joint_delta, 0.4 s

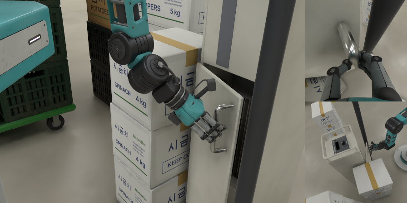R joints -59 94 88 43 -28 154, 449 347 580, 75 8 -66, 11 -99 0, 2, tips 0 -10 121, 19 1 121, 0 7 123, -19 10 123. Camera 379 -306 989, -12 88 -46, 99 14 1

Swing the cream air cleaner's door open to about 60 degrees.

R433479619501461573498t500510495i500500500m500495498r500492497
